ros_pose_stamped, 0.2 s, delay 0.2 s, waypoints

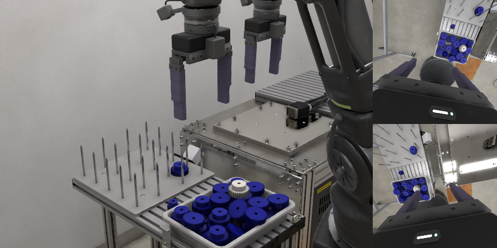R 552 -185 330, 4 0 -100, 2 -100 0, 90. L 436 153 368, 0 0 -100, 0 -100 0, 110. Camera -210 816 714, 67 -64 -39, -70 -72 -2
right_pose: {position: {x: 0.5524, y: -0.1854, z: 0.3296}, orientation: {x: -1.000, y: -0.011, z: -0.020, w: 0.002}}
right_gripper: {position: 0.0903}
left_pose: {position: {x: 0.4358, y: 0.1533, z: 0.3684}, orientation: {x: -1.000, y: 0.000, z: 0.001, w: 0.000}}
left_gripper: {position: 0.1100}

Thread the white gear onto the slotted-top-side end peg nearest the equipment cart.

right_pose: {position: {x: 0.5413, y: -0.1556, z: 0.2979}, orientation: {x: -0.999, y: -0.024, z: -0.041, w: 0.004}}
right_gripper: {position: 0.0543}
left_pose: {position: {x: 0.4359, y: 0.1535, z: 0.3681}, orientation: {x: -1.000, y: 0.000, z: 0.001, w: 0.000}}
